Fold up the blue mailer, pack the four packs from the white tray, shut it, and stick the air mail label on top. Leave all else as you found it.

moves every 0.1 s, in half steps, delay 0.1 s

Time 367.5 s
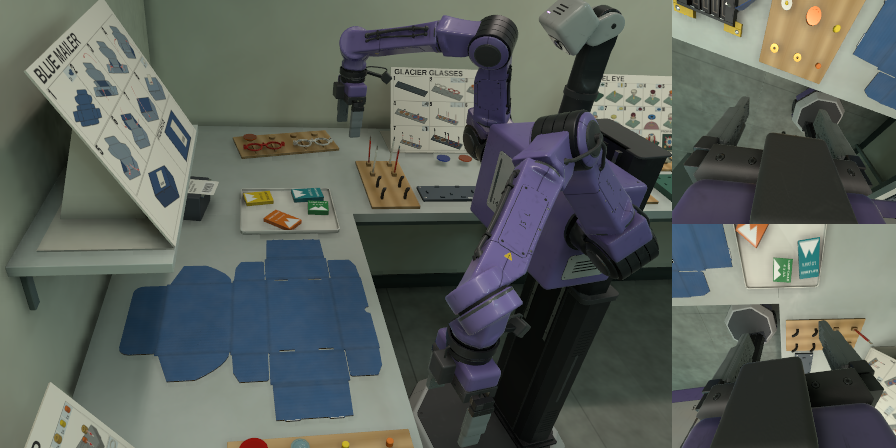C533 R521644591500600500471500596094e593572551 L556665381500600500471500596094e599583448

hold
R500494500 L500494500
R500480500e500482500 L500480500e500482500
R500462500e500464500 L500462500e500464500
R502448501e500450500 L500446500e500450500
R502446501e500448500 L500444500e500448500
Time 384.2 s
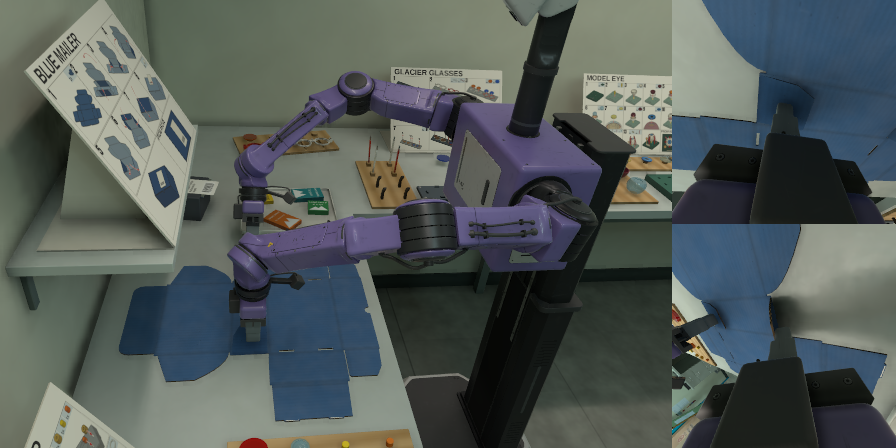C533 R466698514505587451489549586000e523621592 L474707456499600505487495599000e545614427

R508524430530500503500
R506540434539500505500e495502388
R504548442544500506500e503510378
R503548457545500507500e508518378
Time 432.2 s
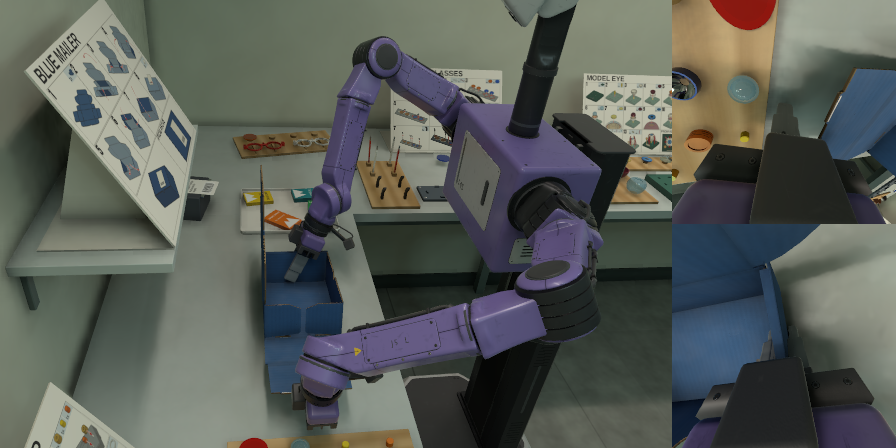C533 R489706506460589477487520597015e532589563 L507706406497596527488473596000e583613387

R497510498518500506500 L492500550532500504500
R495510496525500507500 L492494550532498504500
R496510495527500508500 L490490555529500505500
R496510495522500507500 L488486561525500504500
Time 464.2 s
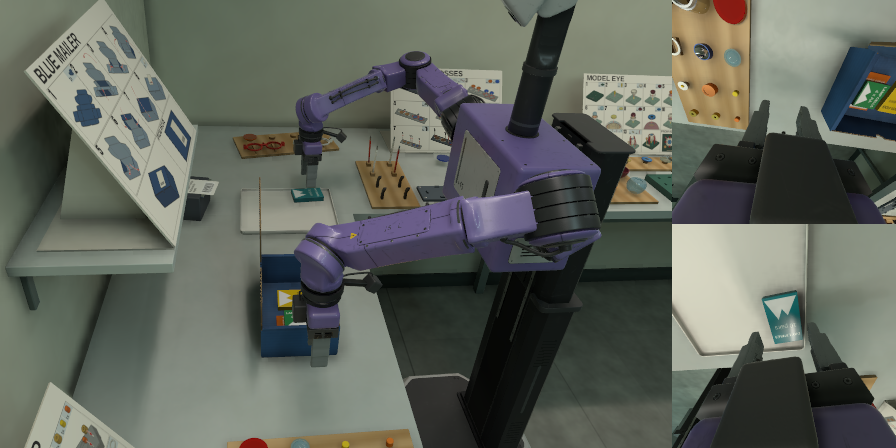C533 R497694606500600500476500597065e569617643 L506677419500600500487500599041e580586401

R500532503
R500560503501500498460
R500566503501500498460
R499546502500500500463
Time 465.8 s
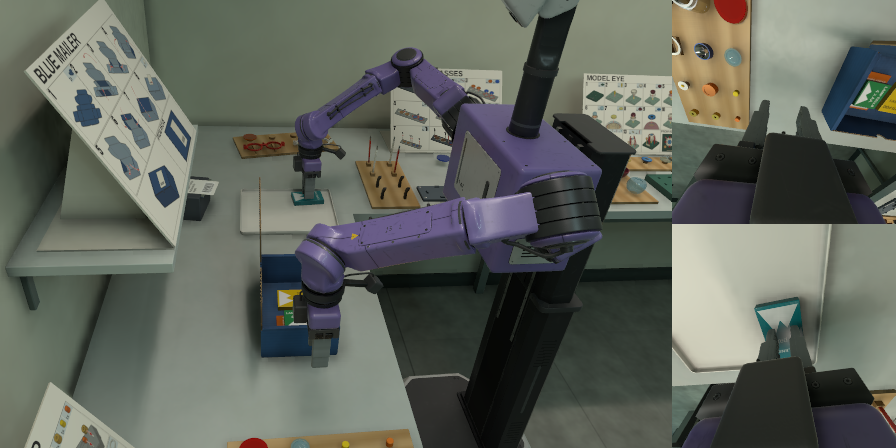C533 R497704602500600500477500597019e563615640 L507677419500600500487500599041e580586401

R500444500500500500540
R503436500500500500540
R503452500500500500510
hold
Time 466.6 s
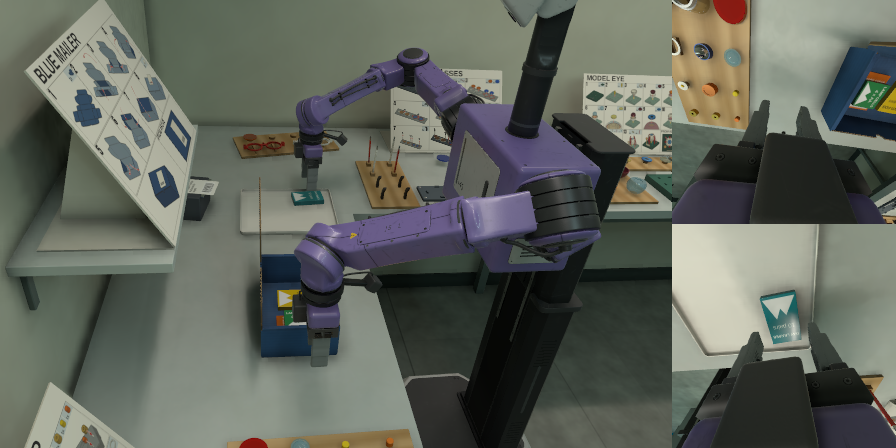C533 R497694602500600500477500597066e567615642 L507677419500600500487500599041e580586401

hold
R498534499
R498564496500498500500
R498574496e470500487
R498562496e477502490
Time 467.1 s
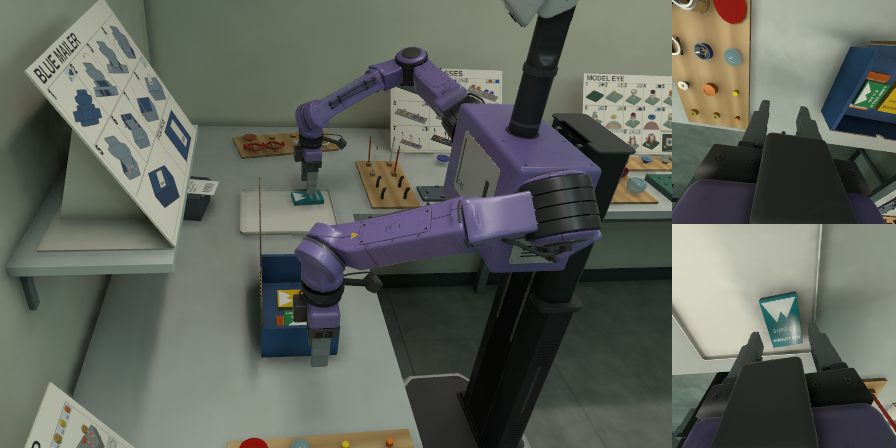C533 R497699602500600500477500597066e565614641 L507677419500600500487500599041e580586401

R498540499e485506493
R500524500
hold
hold
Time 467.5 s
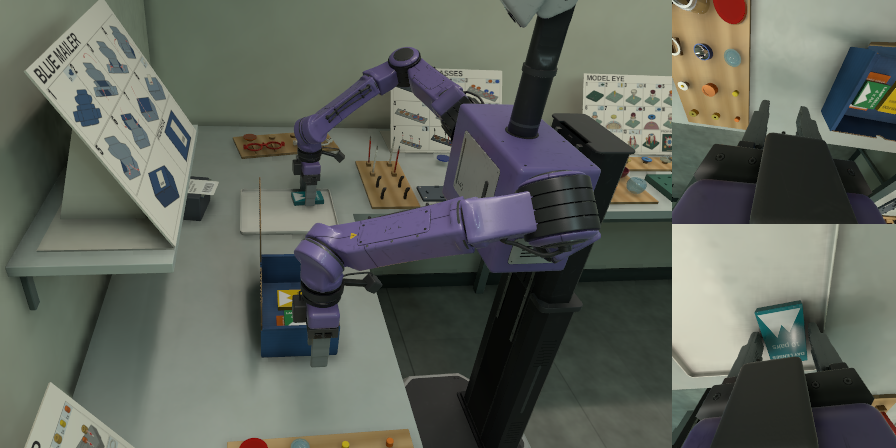C533 R497707601500600500476500597066e561615639 L507677419500600500487500599041e580586401

R500500500
R500500500500500500482
hold
hold
hold
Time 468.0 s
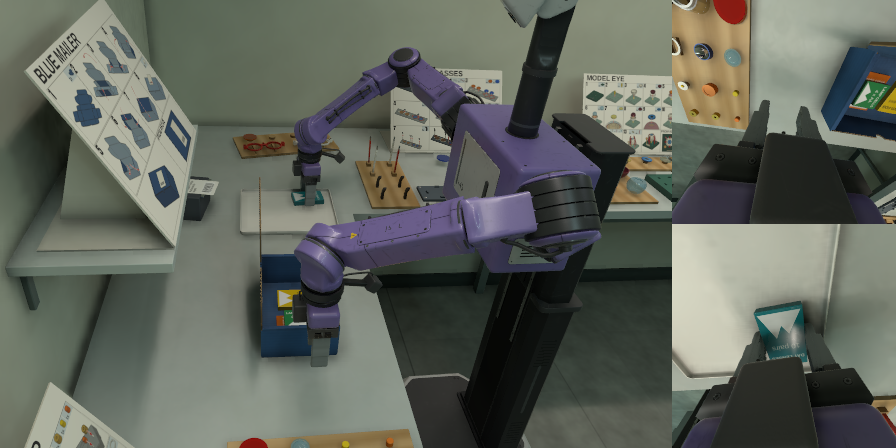C533 R497708601500600500476500597055e561615639 L507677419500600500487500599041e580586401

hold
hold
R500448497
R500402490500502500500
R499386462
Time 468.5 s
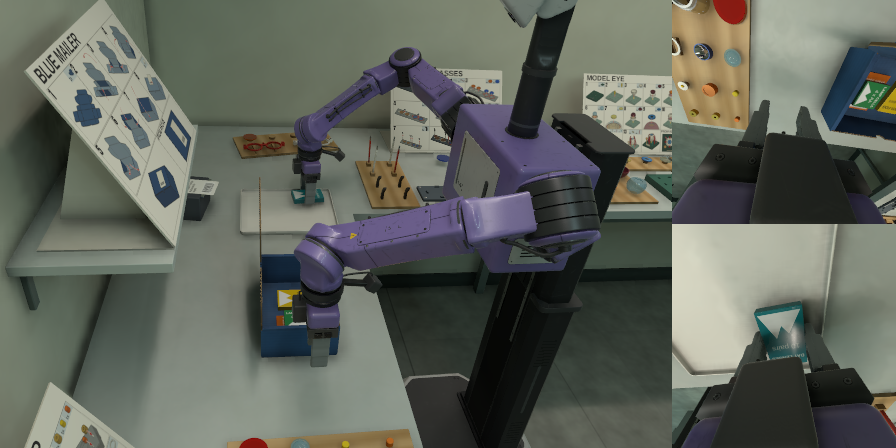C533 R496703601500600500476500597054e562615639 L506677419501600500487500599041e580586401

R498408428501504498500e479452479
R491440390501506498500e443436453
R489464363501506498500
R487476349498508499500
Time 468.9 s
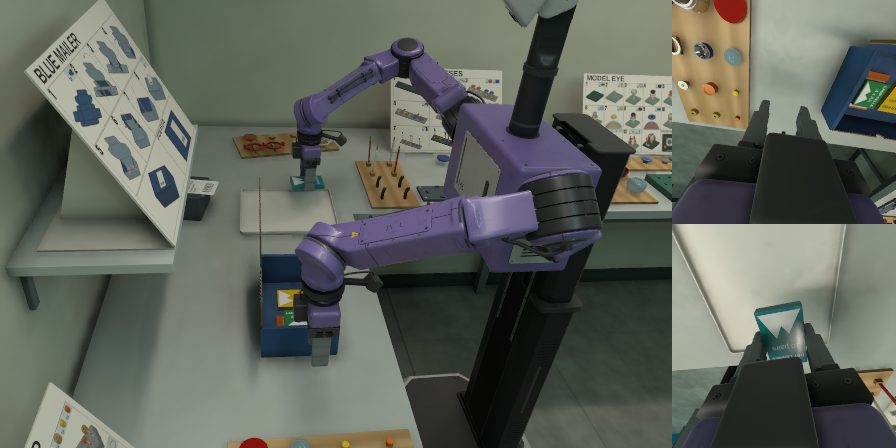C533 R496688588500600501479499598054e561607637 L507677419500600500487500599041e580586401

R489480343497508500500e417440404
R489480343497508500500e422452398
R492480343497508500500e429462392
R492482343497508500500e437468386
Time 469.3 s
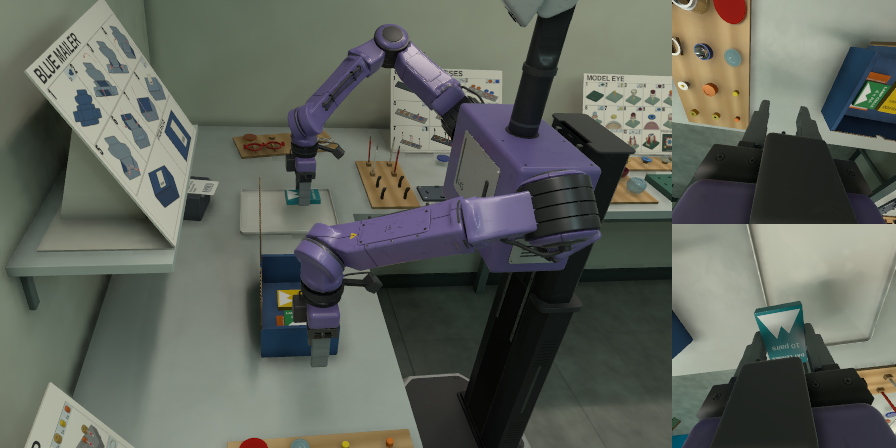C533 R494685561501600501484499599054e546596620 L507677419500600500487500599041e580586401

R495486342e443478381
R498490342499504502500e451486379
R502492343499504502500e458494377
R507498344e465502375
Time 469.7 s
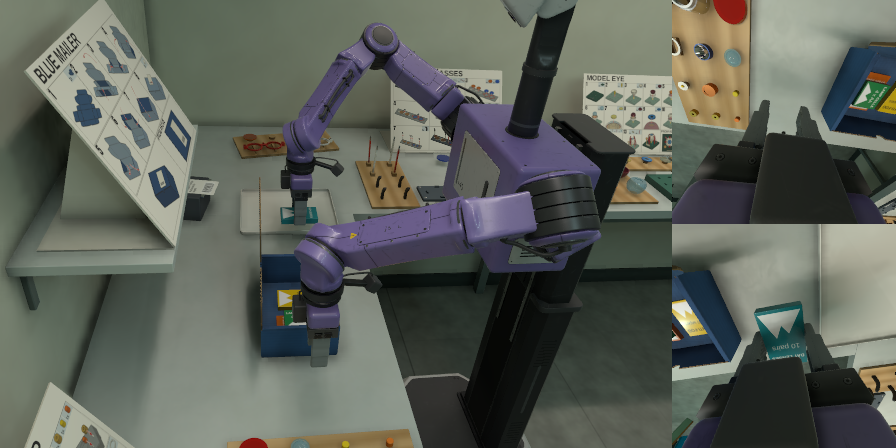C533 R493682534501600501487499599054e535591599 L507677419500600500487500599041e580586401

R509500343e472508375
R512504343e480516371
R513508346e488526375
R509526363e492538386
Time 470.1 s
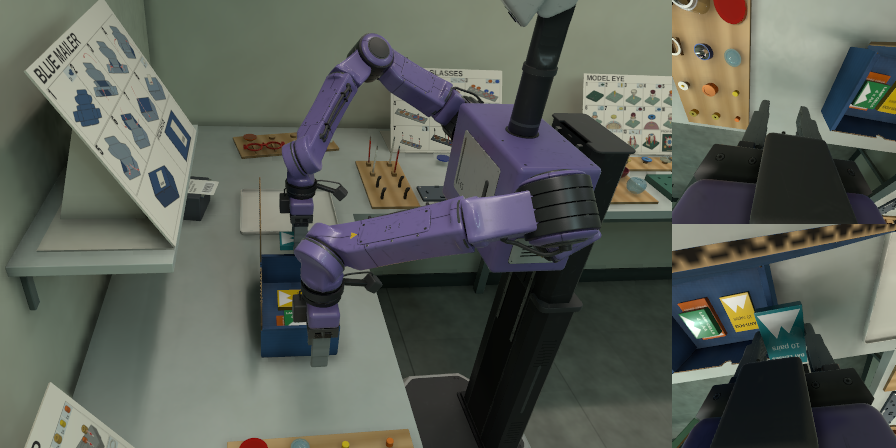C533 R494683506501600501488499599054e529592576 L507677419500600500487500599041e580586401

R504550390e492552403
R495586431e488566430
R488610466
R489600491
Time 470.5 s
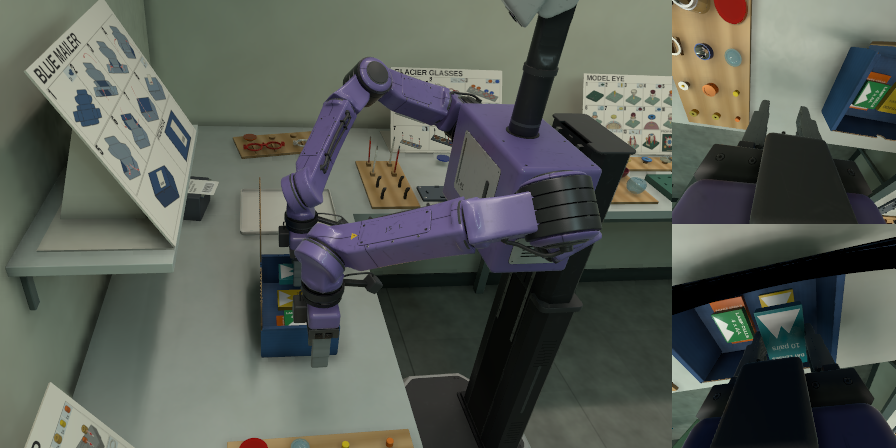C533 R495693488501600501488499599054e528601558 L507677419500600500487500599041e580586401

R493572500499500502513
R496536502
R499514502499500502500
hold
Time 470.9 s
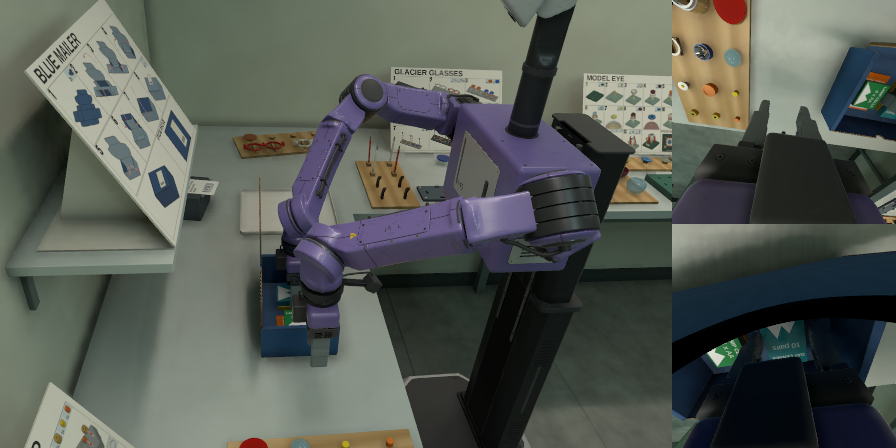C533 R494705488501600501488499599067e526609554 L507677419500600500487500599041e580586401

hold
hold
hold
L500498500
R500490500e498492503 L500488500e500490500
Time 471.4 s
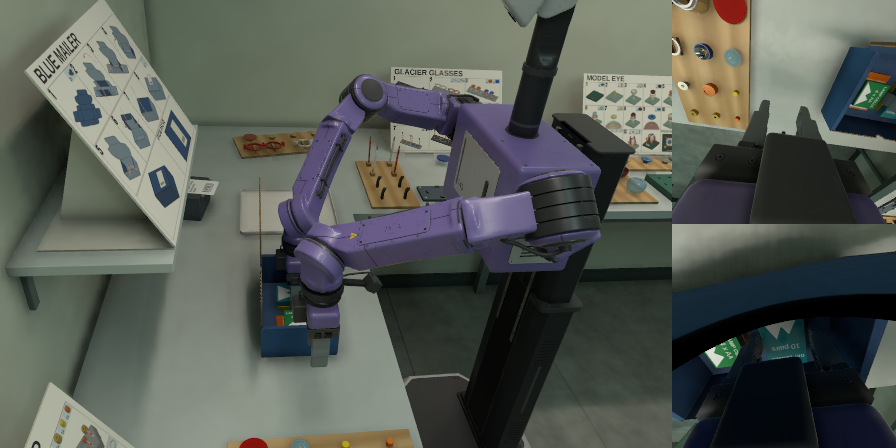C533 R494705488500600500488500599067e526609554 L507677419500600500487500599041e580586401

R500472500e498476503 L500472500e500472500
R500456500e499458502 L500456500e500456500
R500450500e500450500 L502450501e500448500
R500456500e500454500 L502454501e500454500
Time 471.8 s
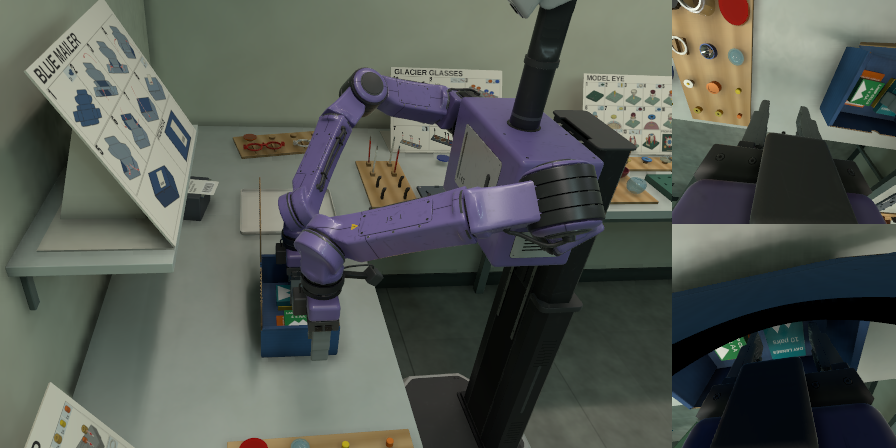C533 R494700488500600500488500599067e526606554 L506672419500600500487500599041e580582401

R500470500e500470500 L502470501e500470500
L500488500
hold
hold
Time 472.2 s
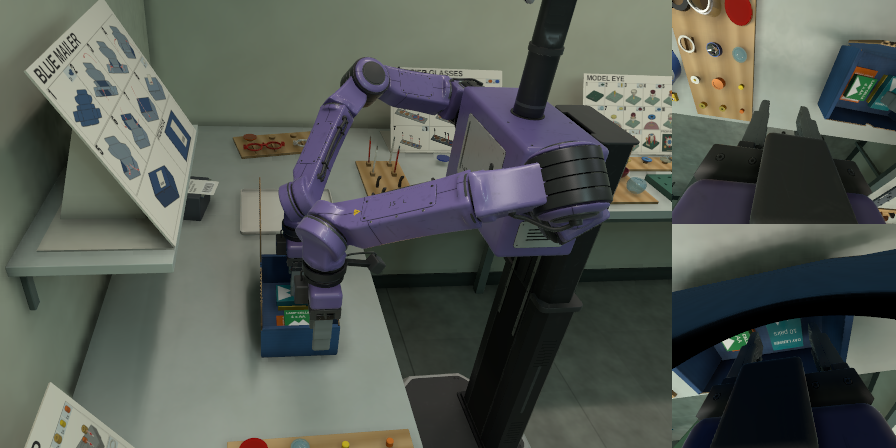C533 R494695488500600500488500599067e526600554 L507667419500600500487500599041e580576401

hold
hold
R505450506 L493492500513472490500
R507404518 L484486501526444479500
R504388551e512420567 L477480500534424473500
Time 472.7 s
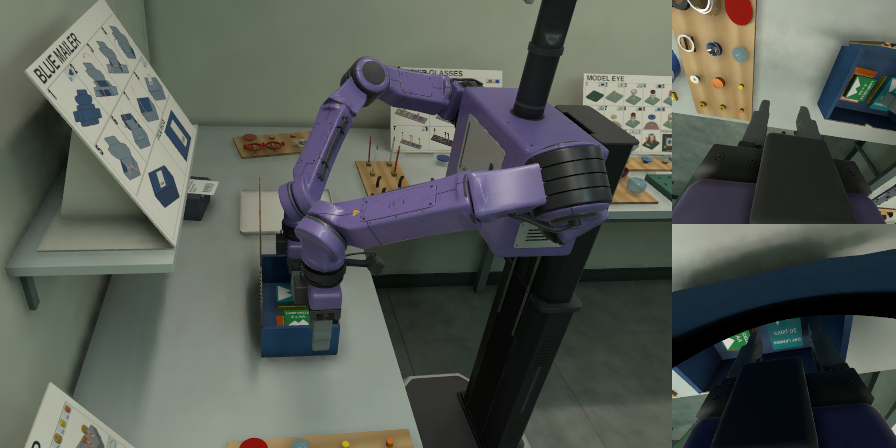C533 R494693488500600500488500599067e526599555 L506667419502600502483498599041e580576401

R499408590 L473478502536420472500
R493434624498500499500 L472478501538420471500e470530500
R488448640498498499500 L469476504538420471500e474534495
R485454635500490500500 L468476503538420471500
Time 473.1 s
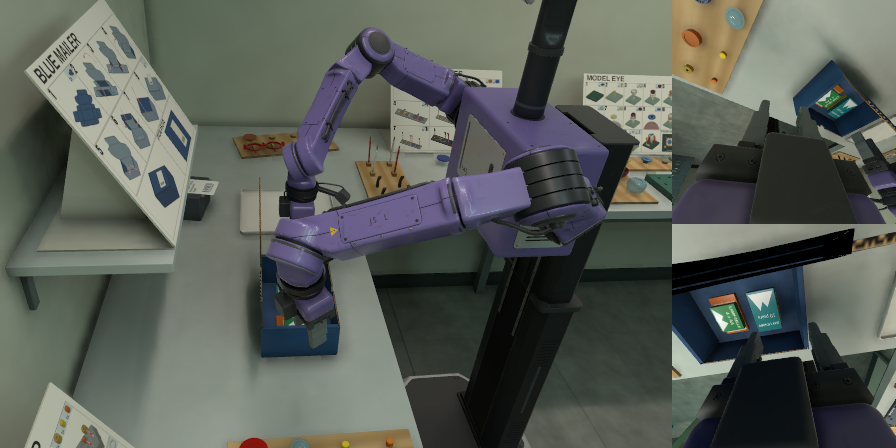C533 R494676501499600500488500599067e528585569 L502663419512596527439486578041e574580403

R484454619500478500500e522482610 L465478503538418471500
R481450587500458500500e517496589 L454480507538418471500
R478446559500440500495e513506568 L443484515538420471500
R474442528499422502500e506512542 L429490526535424474500
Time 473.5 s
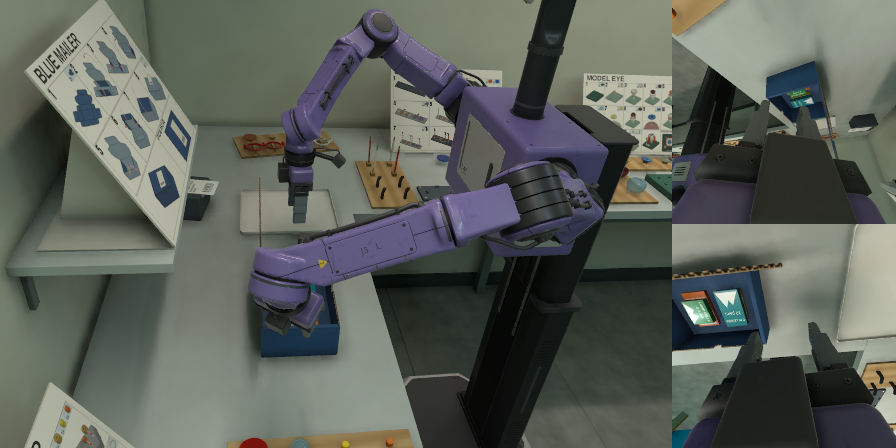C533 R491668522499600498476502597067e532581589 L496659420508584553407487535041e570585402

R470440507498410503491e498518526 L424496533533432477500
R468438493498402503500e493522512 L442504533522452484500
R469438488498398503495e489522501 L466510527513472493500
R465442480496398505500e486522489 L487510517
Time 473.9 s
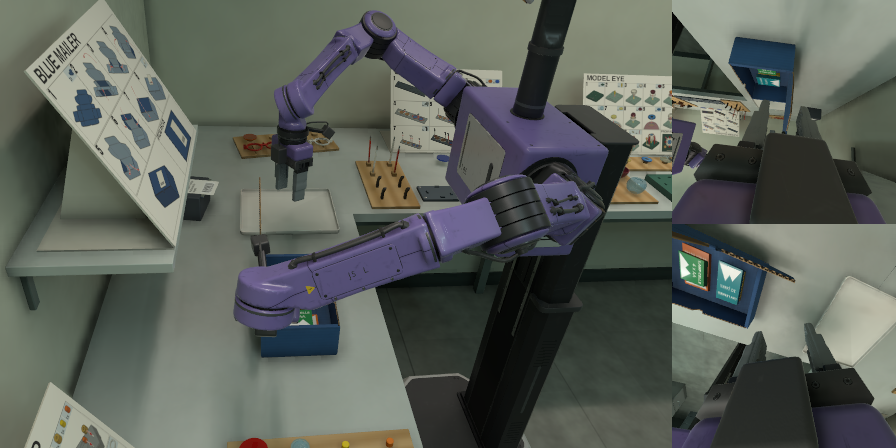C533 R486657524499600496431502573056e532583595 L484658425495572569400499493041e564591403

R458450473495398504494e478530476 L495506509
R445470460495402504500
R435488453495410504495 L499502502500500500500
R446508459498434503500
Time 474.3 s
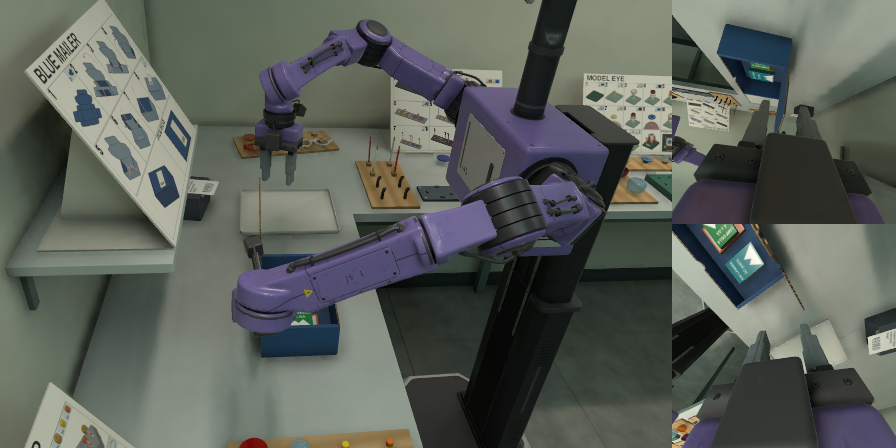C533 R479648520501600493402502519045e529589591 L482660427492571570401500488041e564592403

R466520472498462503500 L500500500
R487518487
R497510498499496502500
hold
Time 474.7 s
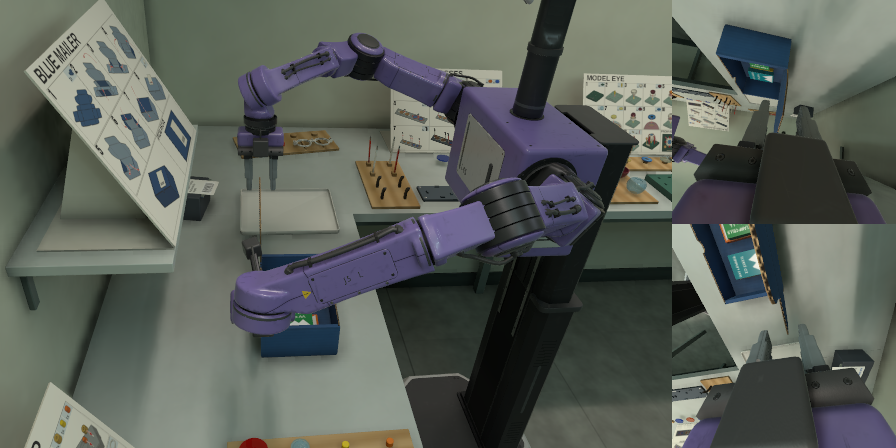C533 R472651514502600491401501488040e525594583 L482660427492571570401500488041e564592403

hold
hold
hold
hold
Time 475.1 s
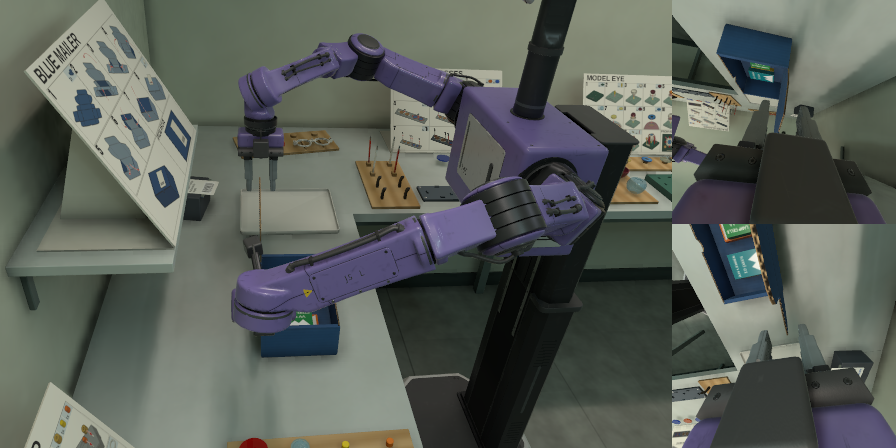C533 R472651514502600491401501488040e525594583 L482660427492571570401500488041e564592403

R498532499500500503500 L495524526499500502500
R495564496501500506492e492530504 L489546547500500503491
R496574495 L487554553
R495556496 L488540539
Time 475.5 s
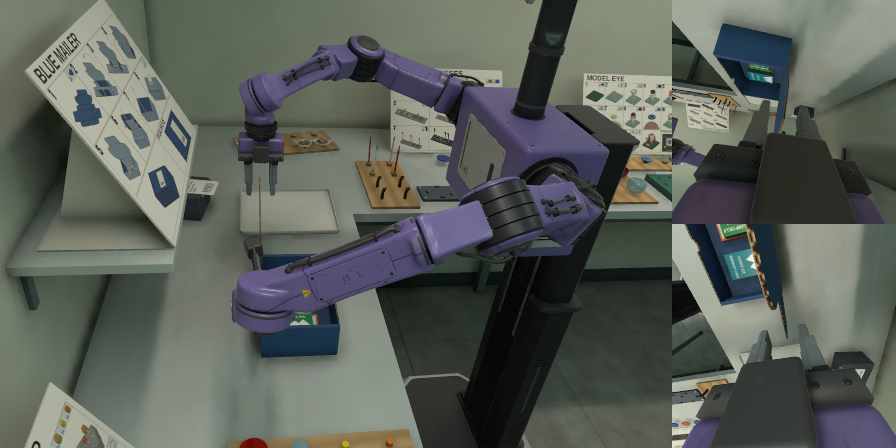C533 R472655514500600492401499488035e524596583 L481663430491571570401499488031e563593404

R498530499 L496524522
R501514498 L500510510499500502500
L503502502
hold
